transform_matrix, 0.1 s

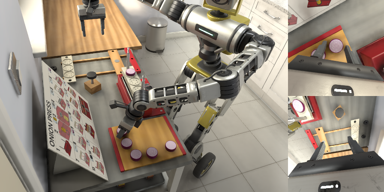R 456 -366 272, 0 0 -100, 92 -40 0, 72. L 588 9 33, 15 -31 -94, -90 -44 0, 58. Base. Camera 990 495 801, -54 -51 -67, -73 68 6
right matrix: 0.399 0.917 0.002 0.456 0.917 -0.399 0.002 -0.366 0.003 0.002 -1.000 0.272; gripper: 0.072
left matrix: 0.418 -0.896 0.150 0.588 -0.842 -0.444 -0.306 0.009 0.341 0.001 -0.940 0.033; gripper: 0.058
base: 0.000 0.000 0.000

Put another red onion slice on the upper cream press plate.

right matrix: 0.400 0.917 0.002 0.456 0.917 -0.400 0.004 -0.366 0.004 0.001 -1.000 0.272
left matrix: 0.417 -0.896 0.152 0.588 -0.842 -0.444 -0.306 0.008 0.342 -0.001 -0.940 0.030
